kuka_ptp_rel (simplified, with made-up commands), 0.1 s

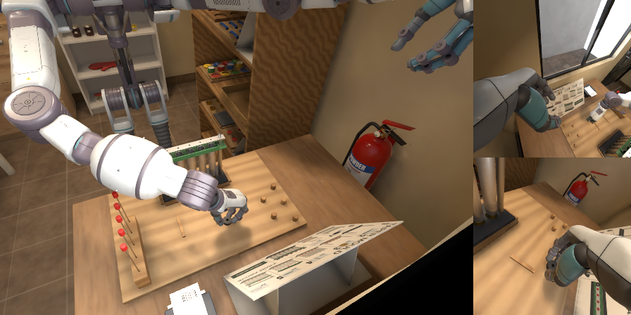R joints 78 7 -87 56 99 -58 -57, 734 164 75, 1 -9 -100, -11 99 -9, 19, tips 22 37 153, 34 74 154, 8 78 154. L joints 101 37 -19 27 59 -106 -12, 809 542 597, -26 -47 -85, -96 21 18, 42, tips 22 -27 153, 30 -89 155, 6 -89 154. Torso joints 561. Base. Camera 1144 -17 807, -63 32 -71, 41 91 4

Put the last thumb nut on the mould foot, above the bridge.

R: PTP_REL {A1 1.46, A2 1.33, A3 -0.72, A4 3.99, A5 -0.48, A6 0.19, A7 4.16}
R: GRIP(4.2)
L: PTP_REL {A1 0.18, A2 -0.05, A3 -0.06, A4 -0.28, A5 -0.06, A6 0.07, A7 -0.13}
